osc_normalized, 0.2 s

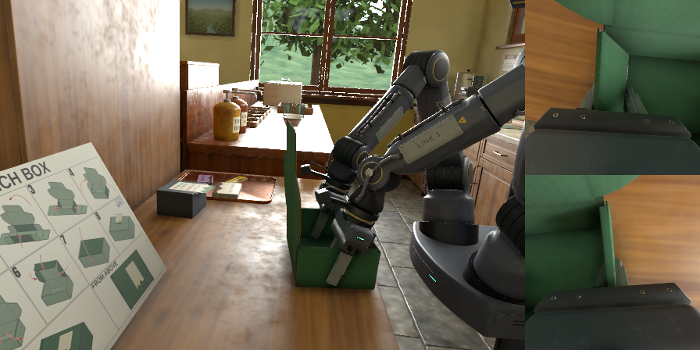R 471 -1 20, 31 2 -95, 4 -100 -1, 9. L 462 218 27, 33 2 -94, 5 -100 0, 47. Base. Camera 603 945 419, 1 -97 -26, -100 -3 5

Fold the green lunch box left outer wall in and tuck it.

[0.000, 0.000, 0.000, 0.000, 0.000, 0.000, 1.00, -0.003, 0.054, -0.008, -0.005, -0.001, -0.003, 0.79, 0.000, 0.000, 0.000]
